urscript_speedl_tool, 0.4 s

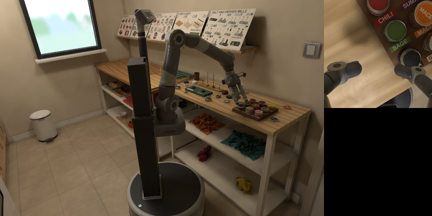R 474 603 1391, 26 96 -7, 0 -7 -100, 53, tips 0 -39 162, 30 122 159, 0 37 164, -30 125 157. Base. Camera 675, -3 42 91, 100 8 0

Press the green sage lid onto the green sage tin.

speedl(in_tool([-0.075, -0.183, 0.009, 0.02, -0.01, -0.09]), a=5)
rq_move(166)
set_thumb([0.000, 0.000, 0.000])
set_index([0.000, 0.000, 0.000])
set_middle([0.000, 0.000, 0.000])
set_ring([0.000, 0.000, 0.000])
set_base([0.000, 0.000, 0.000])
